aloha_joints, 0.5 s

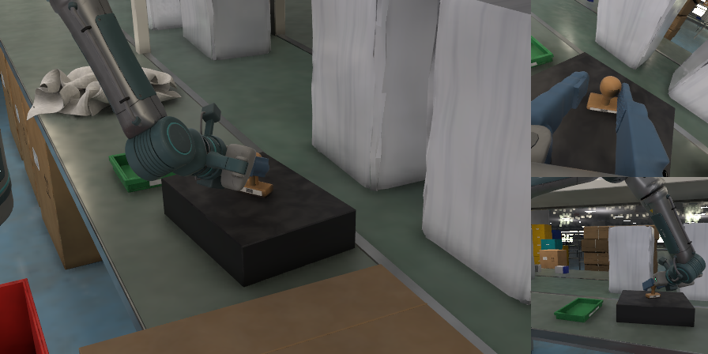R joints 12 63 84 79 66 34, 697 81 131, 25 86 -44, 96 -27 3, 48. Torso joints 245. Camera 1144 -1003 656, -34 84 -42, 93 36 -3
[0.215, 1.103, 1.472, 1.371, 1.149, 0.593, 0.53, 0.245]

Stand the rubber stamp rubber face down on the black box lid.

[0.212, 1.060, 1.468, 1.284, 1.091, 0.685, 0.55, 0.245]
